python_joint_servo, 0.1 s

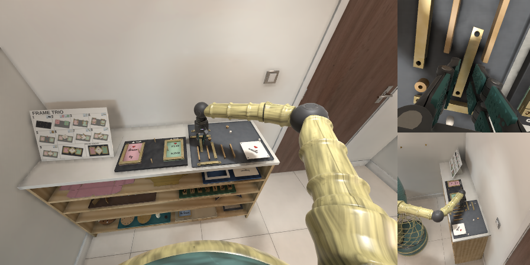R joints 90 33 75 85 91 75 56, 839 -134 47, 0 0 -100, 7 100 0, 22. Torso joints 715. Base. Head -9 40. Camera 134 -13 723, 75 -11 -65, -15 -99 0
arm.servo_j([1.565, 0.580, 1.313, 1.487, 1.591, 1.308, 0.978])
arm.gripper.move(0.022)
torso.move(0.715)
base.move(0.000, 0.000, 0.000)
head.move(-0.149, 0.705)

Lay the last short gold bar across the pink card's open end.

arm.servo_j([1.539, 0.578, 1.326, 1.479, 1.570, 1.304, 0.975])
torso.move(0.716)
head.move(-0.147, 0.704)
